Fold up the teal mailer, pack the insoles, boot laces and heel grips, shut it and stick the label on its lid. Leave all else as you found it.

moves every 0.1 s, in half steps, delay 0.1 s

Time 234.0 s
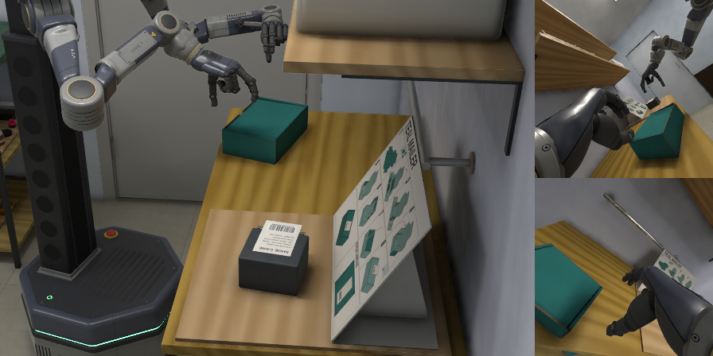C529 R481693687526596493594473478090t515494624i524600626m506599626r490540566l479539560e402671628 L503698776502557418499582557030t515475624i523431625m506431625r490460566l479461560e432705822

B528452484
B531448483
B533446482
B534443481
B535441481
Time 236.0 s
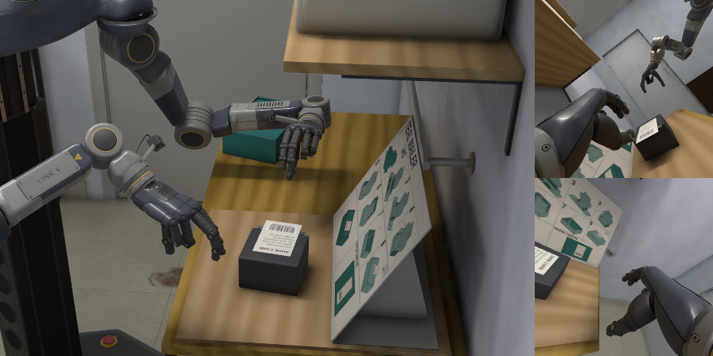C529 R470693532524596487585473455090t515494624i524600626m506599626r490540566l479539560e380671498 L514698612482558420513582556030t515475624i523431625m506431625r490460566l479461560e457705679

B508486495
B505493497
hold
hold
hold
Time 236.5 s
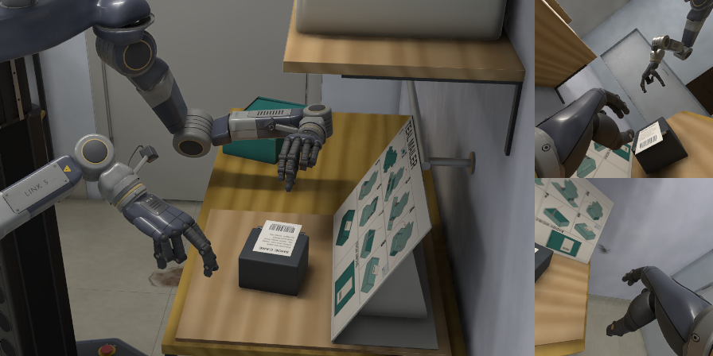C529 R469693524524596487584473453090t515494624i524600626m506599626r490540566l479539560e378671491 L513698603480557421514582556030t515475624i523431625m506431625r490460566l479461560e457705670

hold
hold
hold
Rt514508502i500506498m500503500r500500501
Rt544533497i501521491m500515498r499499513l499501503
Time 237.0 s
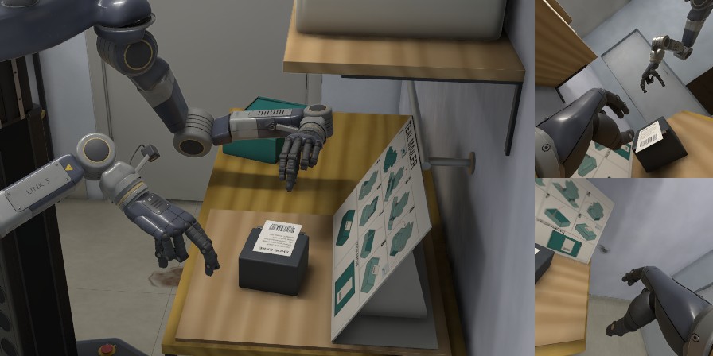C529 R469693524524596487584473453090t515495624i524600626m506599626r490540566l479539560e378671491 L513698603480557421514582556030t515475624i523431625m506431625r490460566l479461560e458705670

Rt558562480i502533482m499530494r496523546l497505526
Rt542582460i502533479m499540485r492573549l489536544
Rt500582452i502525479m498534483r493603516l484574529
Rr495584487l485574505
Rt481525485m499510491r499541478l487546486
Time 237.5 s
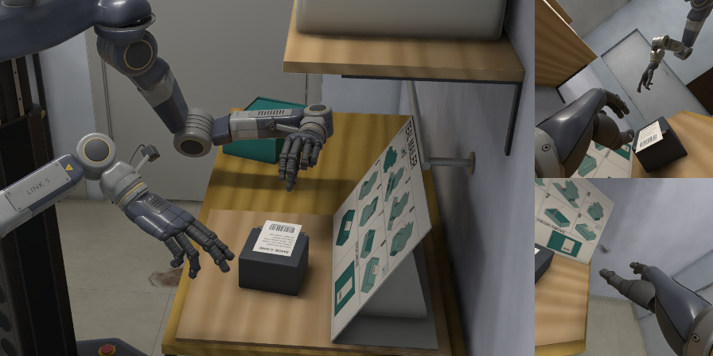C529 R469693524524596487584473453038t573589582i527640602m505644611r483622614l468590605e378671491 L513698603480557420514582556030t515475624i523431625m506431625r490460566l479461560e458705670

Rt489507497m500507493r500511490
Ri500499500l498507493 L497504501
Rl499505495 L496536494
Rt499500500i500503496l499504496 L496572485500498500500
L493582470
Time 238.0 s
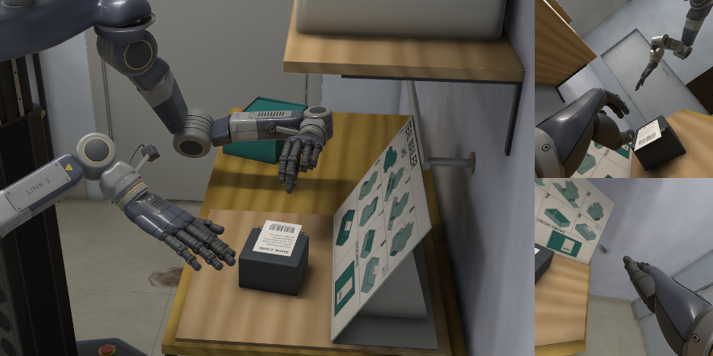C529 R469693524524596487584473453027t556604575i527638603m504653602r482645598l461621587e378671491 L513702603480557420514582556030t515475624i523431625m506431625r490460566l479461560e457706669

Rl500501499 L488568456
L487540455
L489514463
L493500479
hold
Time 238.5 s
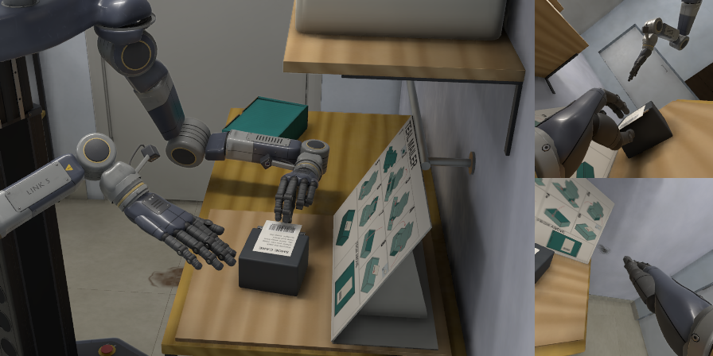C529 R469693524524596487584473453029t555603575i526640601m504653602r482645597l460623585e378671491 L511716592481557420514582556030t515475624i523431625m506431625r490460566l479461560e454709664

hold
Lt500497500i500502500m500503500
Lt500495500i500504500m500505500
Lm500505500
Lt500496500i500504500m500505500
Lt500497500i500504500m500505500
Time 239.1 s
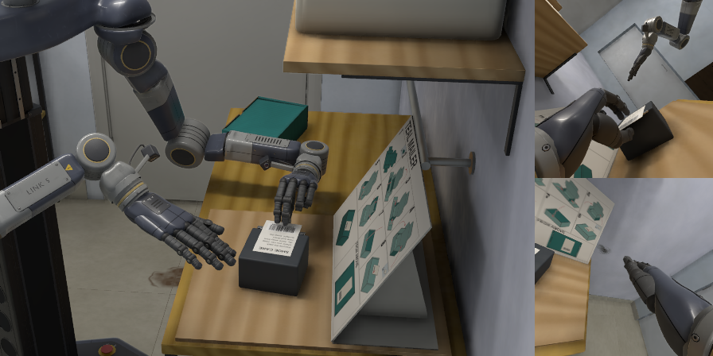C529 R469693524524596487584473453029t555603575i526640601m504653602r482645597l460623585e378671491 L511716592481557420514582556021t515471624i523434625m506436625r490460566l479461560e454709664

Lt500497500m500505500
Lt500497500i500504500m500505500
Lt500497500i500504500m500505500
Lt500496500i500504500m500505500
Li500504500m500505500
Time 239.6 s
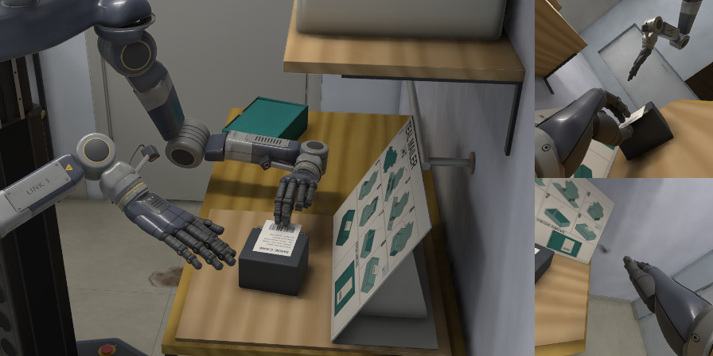C529 R469693524524596487584473453029t555603575i526640601m504653602r482645597l460623585e378671491 L511716592481557420514582556011t515467624i524439625m506442625r490460566l479461560e454709664

Lt500496500i500504500m500505500
Lt500496500i500504500m500504500
Li500504500m500501499
Lt500501500i500504500m500500499
Li500505500
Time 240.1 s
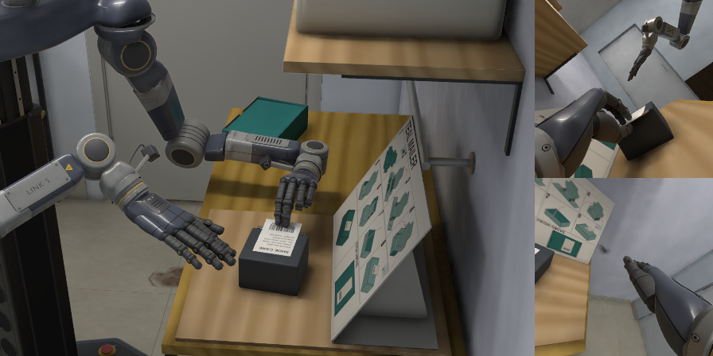C529 R469693524524596487584473453029t555603575i526641601m504653602r482645597l460623585e378671491 L511716592481557420514582556002t515463625i524446625m506446626r490460566l479461560e454709664

Lt500493498i499501499m500505498r500500499l500500499
Lt501485495i499503498m499508497r500500497l500500497
Lt502479493i498505497m499509496l501500497
L497498501t501483494r500500497e503496508
L499480506t502486495i498507497m499511495r500500497l501499497
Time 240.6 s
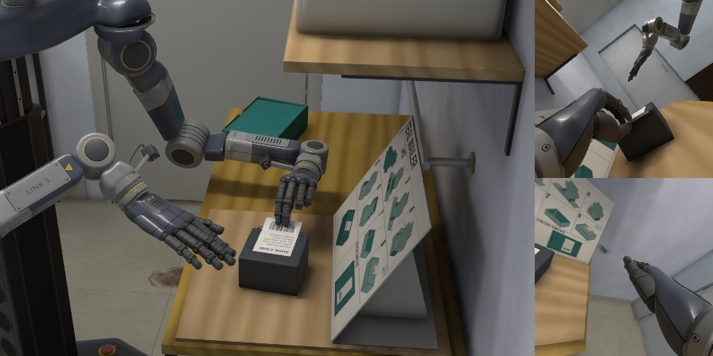C529 R469693524524596487584473453029t555603575i526641601m504653602r482645597l460623585e378671491 L511716592481557420514582555000t515460624i523447625m506446626r490460564l479461557e454709664

L502458514
L504442522i499508497r500500497
L503440521r500500497l500500498
L502442519l500500498
L502444519r500499497l500500498
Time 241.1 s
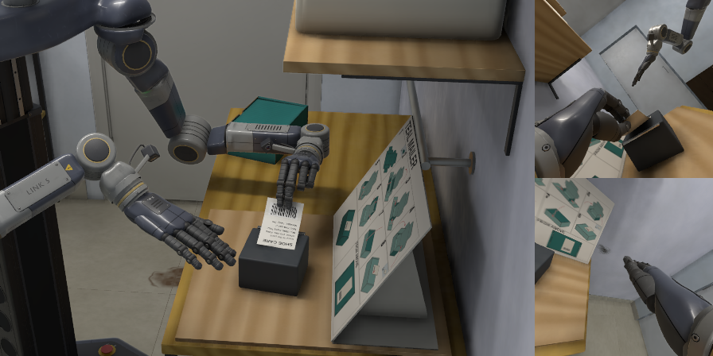C529 R469693524524596487584473453029t555603575i526641601m504653602r482645597l460623585e378671491 L512704596481557420514582556000t515458623i524447625m505449625r490460559l479460554e456707667

L501442516e514488516
L501442512l500499498e516486517
L501442507e516488513
L498444504r499499499e516488508
L497462501
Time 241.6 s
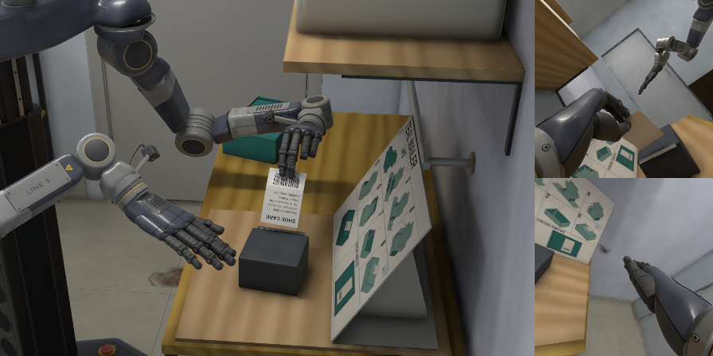C529 R469693524524596487584473453029t555603575i526641601m504653602r482645597l460623585e378671491 L513688599481558420514582556000t515458623i524447625m505449625r490459557l478459551e460704671

Ri500499500
Ri500503496 Lt501489496i498508496r500498499l500499500
hold
hold
hold
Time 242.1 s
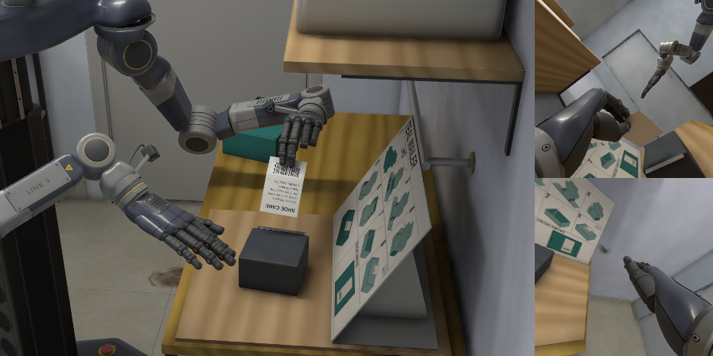C529 R469693524524596487584473453029t555603575i526640601m504653602r482645597l460623585e378671491 L513685599481557420514582556000t515458623i523447624m505449625r490457556l478458551e460703671

hold
hold
Ri500499500
Ri501503496
hold
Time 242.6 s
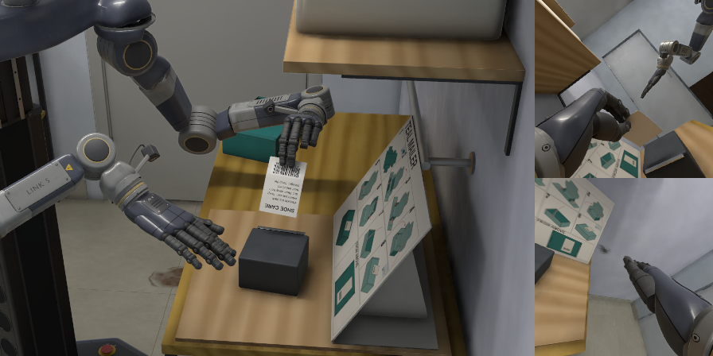C529 R469693524524596487584473453028t555603575i526639602m504653602r482645597l460623585e378671491 L513685599481557420514582556000t515458623i523447624m505449625r490457556l478458551e460703671

hold
R493508479499486502500i500503496 L488502461502486501500
R488516456500470504500i500499500 L478502419502472501500
R485518445502464505500i500503496 L471500402500468500500
R485518445500464504500 L471498402501468498500e451530464
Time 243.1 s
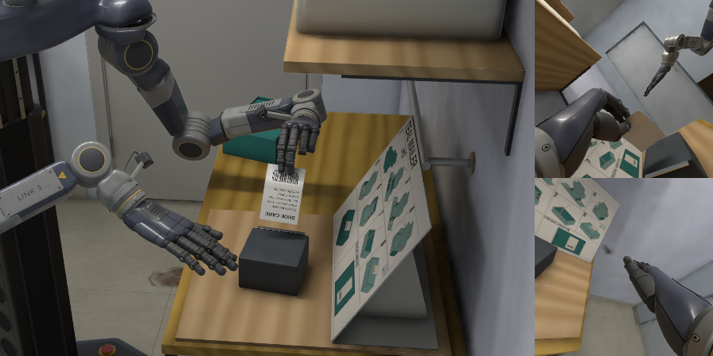C529 R468695520523597489589474463028t555603575i527640601m504653602r482645597l460623585e369671490 L511686591489558419507581558000t515458623i523447624m505449625r490457556l478458551e455707667

R488518447501466503500e435466492 L474500404503468499500
R490518448501466503500 L476502405502468501500
R488518447500466504500i500499500 L476502405500468500500t500489496m500509495
R488516449500466504500 L474500404500468500500
R488516452500468504500i500503496 L474500409502468501500
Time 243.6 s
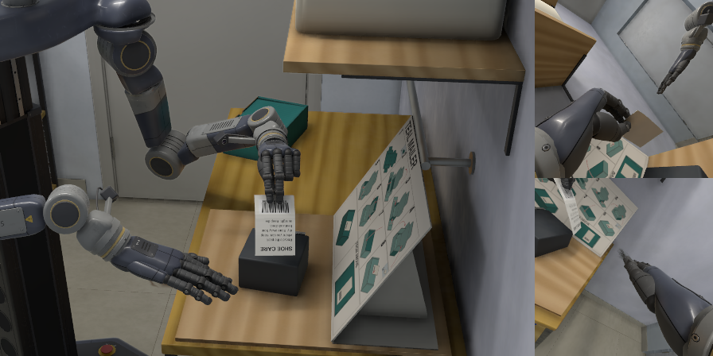C529 R465701504521598497598479498028t555603575i526639602m504653602r482645597l460623585e352660487 L505686562515560421488580558000t515458623i523447624m506449625r490457556l478458551e442715655

R490514453501468503500 L477500412503468499500
R493512461501472503500e506508501 L479500422501472498500
R494512468499476502500e511510501 L480500432498478499500
R494512472498476504500e515514501 L484500438500478500500
R493510470498476504500e520516501 L483500440501478498500
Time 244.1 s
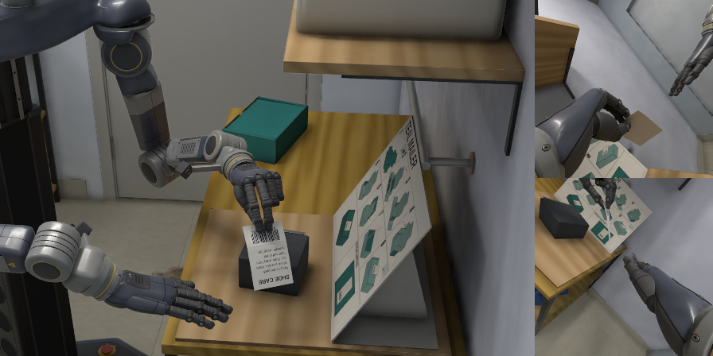C529 R463705493518598502596482521029t555603575i526640601m504653602r482645597l460623585e352660488 L501687542532561427474579555000t515458623i523447624m506449625r490457556l478458551e442715650

R493510470501478503500e522512500 L483500440501480498500
R493510470501478503500 L484500438500480500500
R492514467498476504500 L484500434500476500500
R492514462498472504500 L481500426500474500500
R495512466499474502500 L482498433500476500500
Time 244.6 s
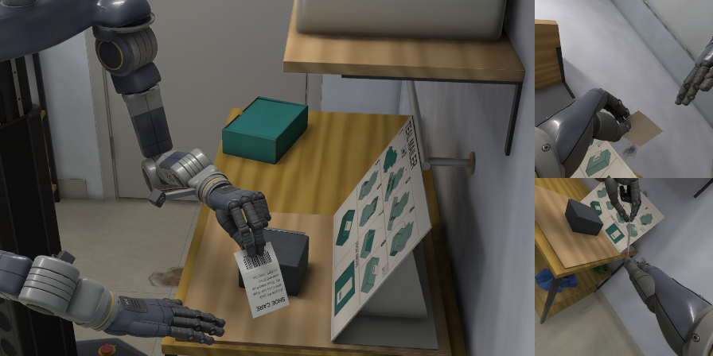C529 R460709482514599506588485544029t555603575i526641601m504653602r482645597l460623585e360664488 L496688522547562437463579549000t515458623i523447624m506449625r490457556l478458551e445713632

R497506483499486502500 L488496465
L496496494
hold
L499498506498500499500
hold
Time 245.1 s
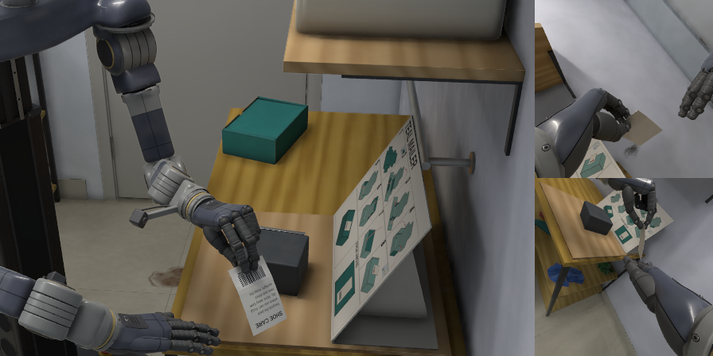C529 R460710479512599507584486552029t555603575i526641601m504653602r482645597l460623585e362664487 L495687515552562441459579546000t515458623i523447624m506449625r490457556l478458551e446712627

hold
hold
hold
R499496506 L500496504t500490496m499510494
R501496507
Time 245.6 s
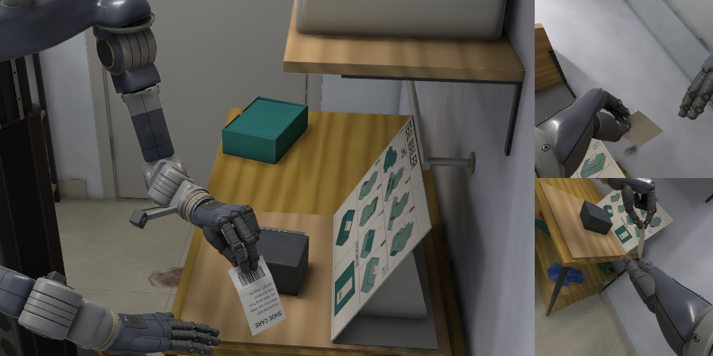C529 R460710479512599507584486552029t555603575i526641601m504653602r482645597l460623585e362664487 L495687515553561441459579546000t515458623i523447624m506449625r490457556l478458551e446712627

L500498504
hold
hold
hold
B499502501
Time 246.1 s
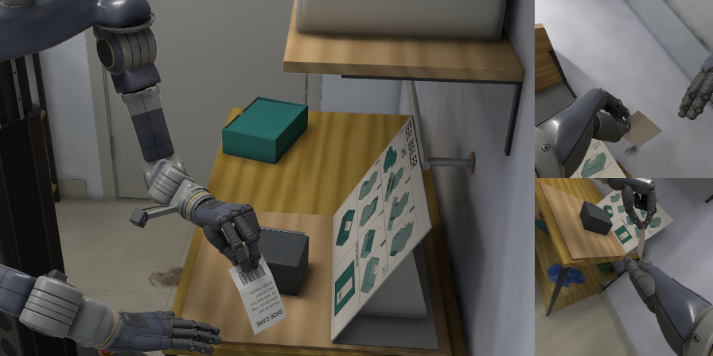C529 R460710479512599507584486552029t555603575i526641601m504653602r482645597l460623585e362664487 L495687515553561441459579546000t515459623i523447624m504449625r490457556l478458551e446712627

B495507503
Ri500499500 B491513506
Ri501503496 B487519510
B483525513
L502498505500500500500 B479530515
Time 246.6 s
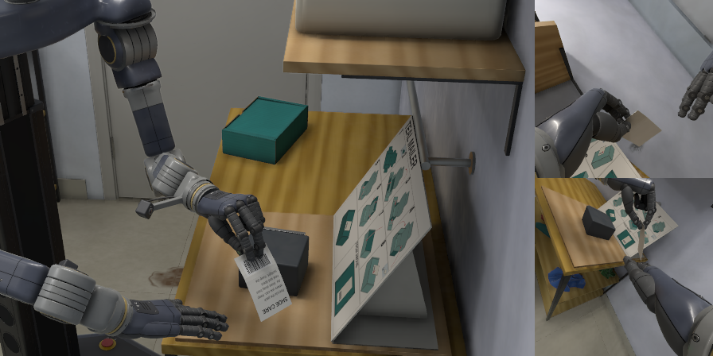C529 R463710489512599508583486554028t555603575i526639602m504653602r482645597l460623585e365664493 L497687526554562443458579545000t515459623i523447624m504449625r490457556l478458551e446712635

B476535518
Ri500503496 B473540520
B470544522
Ri500499500 B467547524
Ri500503496 B464550526
